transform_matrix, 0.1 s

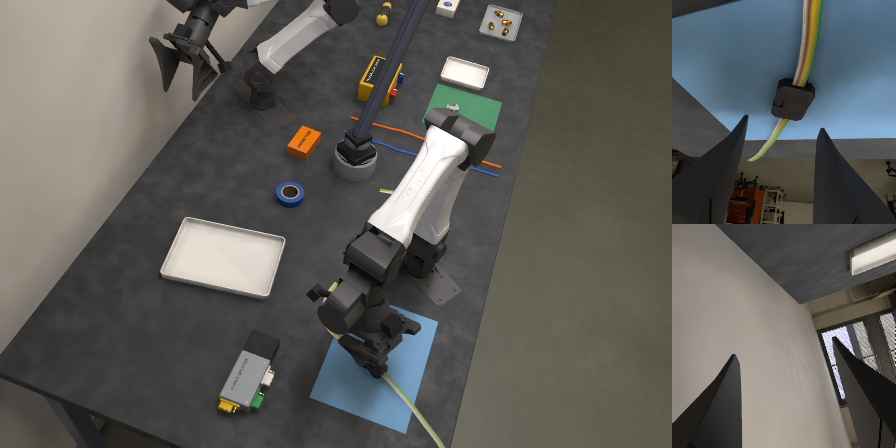R 282 -286 939, 76 44 -49, -44 89 12, 75. L 291 413 849, -5 47 -88, -99 -13 -1, 56. Camera 722 737 1861, -43 -46 -78, -80 60 9
right matrix: -0.484 -0.440 0.757 0.282 -0.125 0.890 0.438 -0.286 -0.866 0.117 -0.485 0.939; gripper: 0.075
left matrix: 0.124 -0.991 -0.055 0.291 -0.872 -0.135 0.471 0.413 -0.474 -0.010 -0.881 0.849; gripper: 0.056

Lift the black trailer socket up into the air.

left matrix: 0.107 -0.993 -0.058 0.288 -0.870 -0.122 0.477 0.427 -0.481 -0.001 -0.877 0.836
